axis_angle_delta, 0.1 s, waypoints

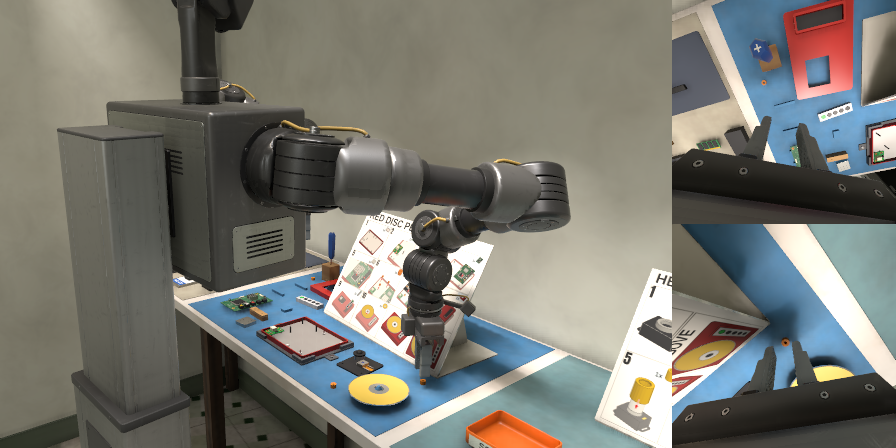R 401 -218 37, 0 0 -100, -57 -82 0, 24. L 588 370 164, 1 0 -100, -56 -83 -1, 36. Base. Camera -483 -906 622, 66 71 -25, 73 -68 1

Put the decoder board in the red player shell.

right position: 0.0 0.0 0.0
left position: -5.7 0.1 -2.2; rotation: 0.01 0.03 -1.00 18.3
base: 0.0 0.0 0.0
